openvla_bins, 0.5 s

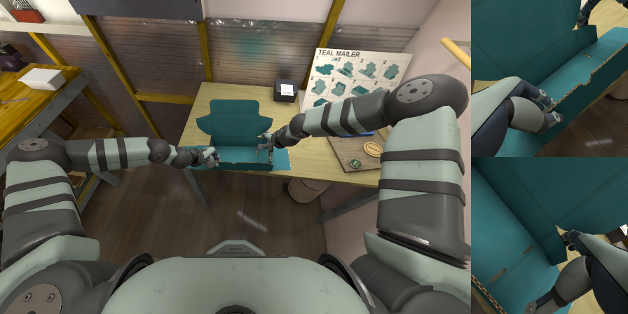R 131 -27 726, -9 65 75, -10 -76 64, 81, tips 13 -31 89, 18 109 90, 3 111 91, -11 111 88. L -72 26 703, 40 58 71, -20 81 -56, 0, tips 12 -32 104, 17 -43 105, 2 -41 105, -10 -39 102. Base. Head 0 58. Camera 1523, 0 -53 -85

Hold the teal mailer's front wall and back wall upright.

111 130 127 127 164 185 255 128 128 128 128 128 128 128 128 128 128 128 128 128 129 127 132 128 127 0 128 128 128 128 128 128 128 127 128 128 128 128 128 128 128 128 128
